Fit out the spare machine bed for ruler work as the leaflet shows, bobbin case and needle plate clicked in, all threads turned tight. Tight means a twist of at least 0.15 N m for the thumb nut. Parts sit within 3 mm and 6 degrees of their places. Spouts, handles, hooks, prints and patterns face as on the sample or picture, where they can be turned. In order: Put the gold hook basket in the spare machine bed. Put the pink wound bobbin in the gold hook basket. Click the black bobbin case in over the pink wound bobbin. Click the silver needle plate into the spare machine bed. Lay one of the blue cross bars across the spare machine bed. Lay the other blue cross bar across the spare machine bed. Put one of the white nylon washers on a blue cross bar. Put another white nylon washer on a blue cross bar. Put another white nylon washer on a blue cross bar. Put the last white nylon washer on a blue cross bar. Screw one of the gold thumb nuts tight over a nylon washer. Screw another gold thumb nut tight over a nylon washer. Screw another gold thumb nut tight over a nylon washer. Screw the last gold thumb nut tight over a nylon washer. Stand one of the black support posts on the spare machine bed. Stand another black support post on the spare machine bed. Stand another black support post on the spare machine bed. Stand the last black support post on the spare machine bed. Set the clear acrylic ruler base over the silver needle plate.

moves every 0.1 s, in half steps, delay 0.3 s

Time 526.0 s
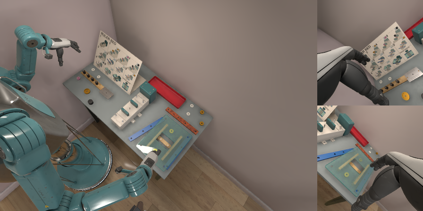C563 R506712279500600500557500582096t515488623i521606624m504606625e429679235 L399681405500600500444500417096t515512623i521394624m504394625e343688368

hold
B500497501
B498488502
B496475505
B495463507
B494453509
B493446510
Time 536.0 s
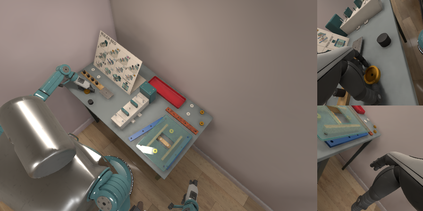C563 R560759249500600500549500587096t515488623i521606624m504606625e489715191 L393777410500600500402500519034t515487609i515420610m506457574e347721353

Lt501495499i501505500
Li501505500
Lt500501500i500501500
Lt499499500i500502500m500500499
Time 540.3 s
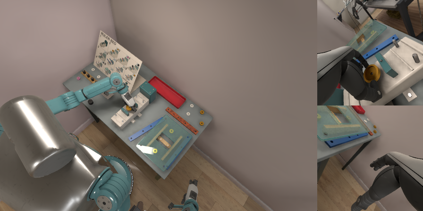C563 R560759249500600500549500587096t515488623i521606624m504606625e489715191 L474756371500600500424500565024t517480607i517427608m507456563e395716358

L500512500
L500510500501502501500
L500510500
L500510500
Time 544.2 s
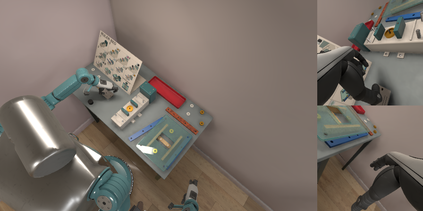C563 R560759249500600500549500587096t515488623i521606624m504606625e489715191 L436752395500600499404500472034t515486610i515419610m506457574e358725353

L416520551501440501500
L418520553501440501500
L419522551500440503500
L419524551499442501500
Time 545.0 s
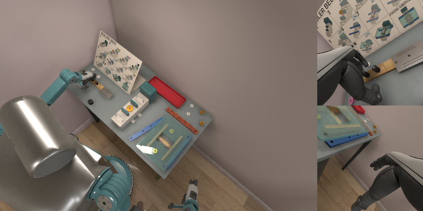C563 R560759249500600500549500587096t515488623i521606624m504606625e489715191 L399761418501600499465499406034t515486610i515419610m506457574e346729341

L423524550500444503500
L430522545500448503500
L443518537501456501500
L458514529501468501500
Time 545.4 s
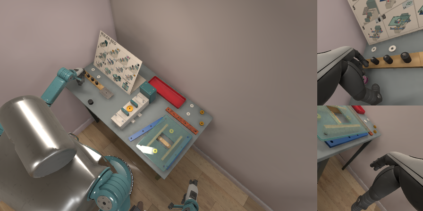C563 R560759249500600500549500587096t515488623i521606624m504606625e489715191 L384765428501600499503499400034t515486610i515419610m506457574e348730341

L476510518500480500500
L488504508
hold
L500500500501500501500
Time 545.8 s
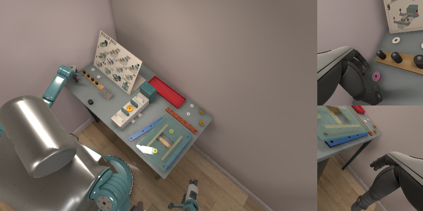C563 R560759249500600500549500587096t515488623i521606624m504606625e489715191 L372769435500600499532499405034t515486610i515419610m506457574e353729345

hold
hold
Lt501498497i501503497
Lt501496496i501505497
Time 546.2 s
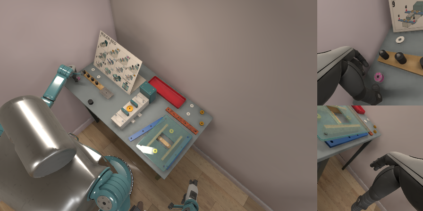C563 R560759249500600500549500587096t515488623i521606624m504606625e489715191 L372769436500600500533500406034t515486610i515419610m506457574e353729345

Li501505498
Lt500496498i500504499
Lt500499500i500501500
Lt500497500i500503499m500500499
Lt500499500i500501500m500500501
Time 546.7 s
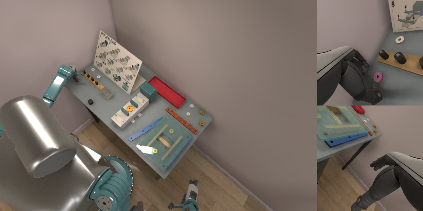C563 R560759249500600500549500587096t515488623i521606624m504606625e489715191 L372769436500600500533500406028t516483607i516424608m506457574e353729345

Lt500498499i500503499m500500499
Lt500499500i500500501m500500501
Li500502500m501500500
L500502500t501497500i501504499m500500498
L501514501t501500500i500501500m500499500
L503526503i500498500m500500501
L503534503t500501500
L501534501500502500500
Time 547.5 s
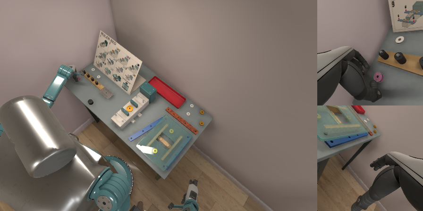C563 R560759249500600500549500587096t515488623i521606624m504606625e489715191 L372769436500600500533500406021t516479606i517429607m507457574e353729345

L501528499
L501522499
hold
L500504500
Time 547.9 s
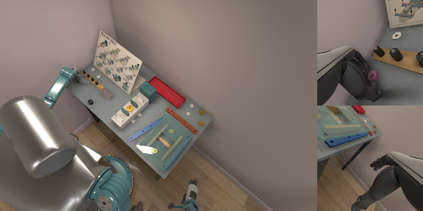C563 R560759249500600500549500587096t515488623i521606624m504606625e489715191 L372776436500600499533499406022t517479606i517427607m506457574e354730345

Li500500501
hold
hold
Lt500495500i500504501
hold
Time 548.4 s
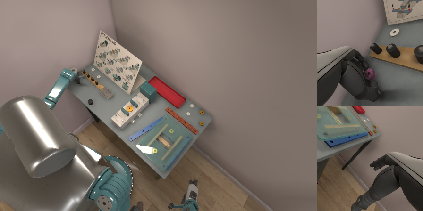C563 R560759249500600500549500587096t515488623i521606624m504606625e489715191 L372778436500600500532500405022t517479606i517427607m507457575e354730344

Li500504500
Li500505500
Lt500499500
Lt500498500i500504501
Lt501497500i501504501
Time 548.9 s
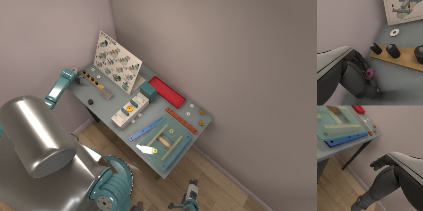C563 R560759249500600500549500587096t515488623i521606624m504606625e489715191 L372778436500600500532500405015t517474606i517432607m507457575e354730344

Lt501499500i500499500
Li500501499m500500499
Lt500497498i500504498m500500497
Lt500495498i501506498
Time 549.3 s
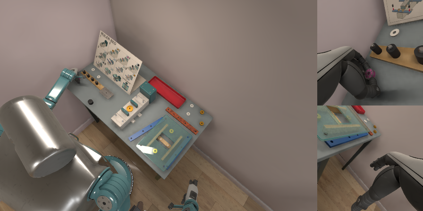C563 R560759249500600500549500587096t515488623i521606624m504606625e489715191 L372778436500600500532500405012t517473606i518435607m507457575e354730344

Lm500500497
Lt500495499i501506499m500500497
Lm500500497
L500494500m500500497
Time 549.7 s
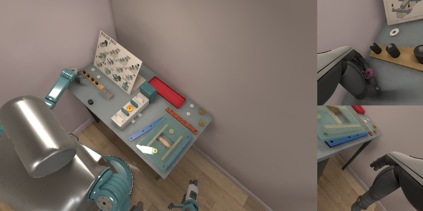C563 R560759249500600500549500587096t515488623i521606624m504606625e489715191 L372778436500600500532500405011t517472606i518435607m507457572e354730344

L501478499500504500500m500500497
L512462492500516500500
L533456478500532500500i501506497m500500497
L555460466500546500500
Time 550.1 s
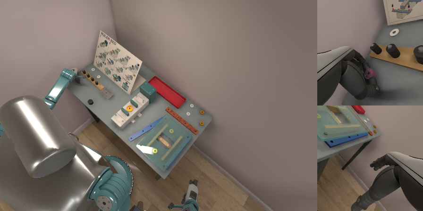C563 R560759249500600500549500587096t515488623i521606624m504606625e489715191 L372776436500600500531500405011t517472607i518436608m507456568e354730344

L568464457500554500500m500500497
L577468450499558499500
L579470450499560499500
L581474449499560499500m500499499
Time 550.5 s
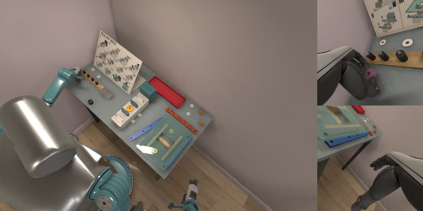C563 R560759249500600500549500587096t515488623i521606624m504606625e489715191 L381769431500600500507500400011t517472607i518436607m507456565e350730342

L581476449500560497500
L581478449500560497500
L581478449499560499500
L582478450500558500500
